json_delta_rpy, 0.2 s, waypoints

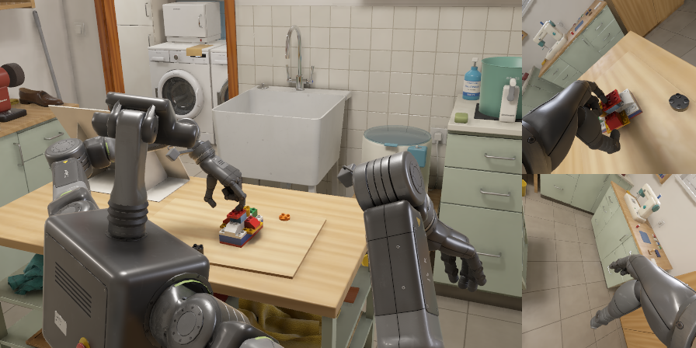R 328 -407 232, 0 0 -100, 98 -20 0, 96, tips 15 -12 123, 21 106 124, 4 106 125, -13 107 122, -28 104 102. L 466 278 88, 2 -3 -100, -42 91 -3, 38, tips 15 -10 114, 15 -82 115, 6 -43 74, -10 -41 66, -22 -39 60. Base. Camera -296 -776 687, 60 71 -36, 76 -65 -3

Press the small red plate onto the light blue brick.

{"right": {"position": {"x": 1.3, "y": 0.8, "z": 0.3}}, "left": {"position": {"x": -2.0, "y": 1.7, "z": -1.3}, "rotation": {"roll": 1.7, "pitch": 1.4, "yaw": -0.2}, "grip": 0.41, "thumb": {"thumb_x": -0.3, "thumb_y": 0.1, "thumb_z": 0.1}, "index": {"index_x": 0.4, "index_y": -3.7, "index_z": 3.6}, "middle": {"middle_x": 0.0, "middle_y": 0.0, "middle_z": 0.1}, "ring": {"ring_x": 0.0, "ring_y": 0.0, "ring_z": 0.1}, "little": {"little_x": 0.2, "little_y": 0.0, "little_z": 0.1}}, "base": {"forward": 0.0, "left": -0.1, "turn_left": 0.0}}
